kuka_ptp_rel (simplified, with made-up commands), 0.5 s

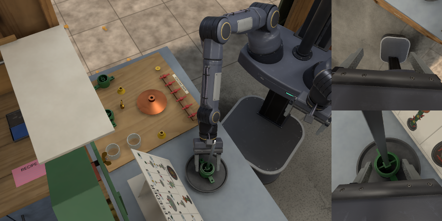R joints 0 65 7 80 5 5 -49, 657 -37 48, 49 42 -77, 65 -76 0, 72. L joints -20 15 -3 102 -20 70 25, 413 162 301, 0 0 -100, 0 -100 0, 110. Torso joints 584. Base. Camera 1156 147 1306, -41 -33 -85, -62 78 0

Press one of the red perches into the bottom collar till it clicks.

R: PTP_REL {A1 6.71, A2 -11.69, A3 1.63, A4 20.27, A5 0.10, A6 -10.59, A7 0.39}
R: GRIP(31.7)
L: PTP_REL {A1 0.05, A2 0.04, A3 -0.02, A4 -0.06, A5 0.02, A6 0.01, A7 -0.08}
